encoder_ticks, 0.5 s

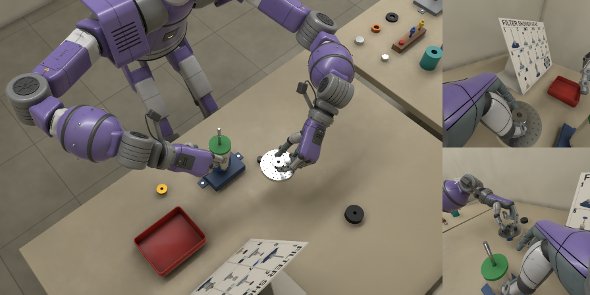R joints -41 114 76 99 135 -51 1, 516 -168 167, -32 55 -77, 87 50 0, 43, tips 15 7 124, 15 86 125, 6 44 75, -10 40 66. L joints 103 26 -56 75 93 -62 20, 618 -18 125, -32 -56 -76, -86 50 0, 14, tips 15 -27 125, 16 -67 125, 6 -44 67, -10 -41 59. Torso joints 313. Base. Camera 1044 -469 1142, -45 29 -84, 57 82 -2
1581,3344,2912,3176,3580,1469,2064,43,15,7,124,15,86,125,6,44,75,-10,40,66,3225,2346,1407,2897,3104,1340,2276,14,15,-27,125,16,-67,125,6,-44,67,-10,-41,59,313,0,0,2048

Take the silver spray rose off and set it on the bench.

1578,3356,2873,3275,3523,1576,2140,42,15,7,124,15,85,125,6,44,74,-10,40,65,3146,2319,1417,2801,3104,1382,2144,0,16,-32,124,16,-62,124,6,-44,67,-10,-41,59,313,0,0,2048
